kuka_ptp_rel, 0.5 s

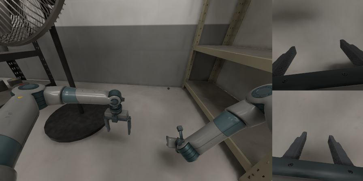R joints 101 24 -145 127 -162 70 -45, 604 -175 157, 71 0 -71, 0 -100 0, 62. L joints 94 41 -102 114 89 -80 72, 547 189 242, 0 0 -100, -1 -100 0, 128. Torso joints 26. Base. Head 9 29. Camera 142 14 778, 87 13 -48, 15 -99 0

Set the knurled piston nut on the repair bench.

SET_base({forward 119.5, left -1.9, turn_left 0.21})
